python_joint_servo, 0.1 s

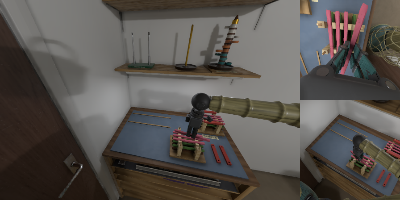R joints 122 70 64 132 -80 -86 0, 531 -306 208, 1 -1 -100, -87 50 -1, 13. Torso joints 671. Base. Camera 139 -11 694, 86 -9 -51, -11 -99 0
arm.servo_j([2.126, 1.220, 1.116, 2.312, -1.402, -1.502, -0.007])
arm.gripper.move(0.013)
torso.move(0.671)
base.move(0.000, 0.000, 0.000)

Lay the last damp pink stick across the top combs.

arm.servo_j([2.093, 1.238, 1.110, 2.332, -1.428, -1.487, -0.154])
arm.gripper.move(0.012)
